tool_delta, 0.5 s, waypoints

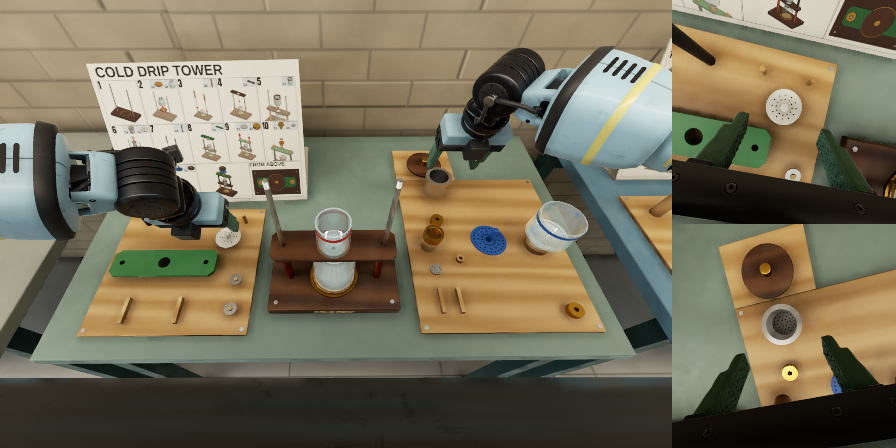R 239 440 462, -1 97 26, 100 1 0, 78. L -237 481 332, 1 94 34, 100 -1 0, 73. Base. Head 0 55. Camera 570, 0 82 57, 100 0 0

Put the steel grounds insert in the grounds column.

R512499571499500499500 L500500500 B500500500
